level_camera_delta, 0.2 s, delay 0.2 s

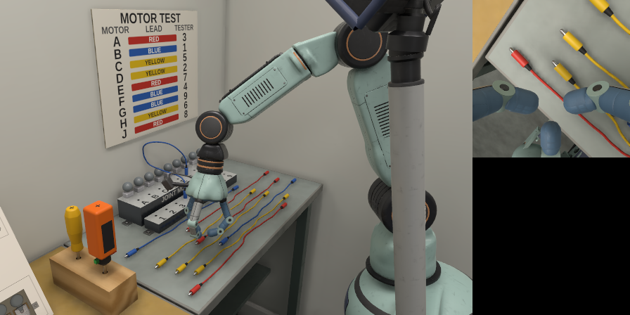R -64 489 734, -10 96 -26, 33 28 90, 24, tips 0 -20 132, 17 10 133, -18 10 133. Base. Camera 587, 1 37 93, 100 -3 0

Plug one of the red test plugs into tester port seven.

R501543447493525504500t500500500i500501500m500500500 B500500500
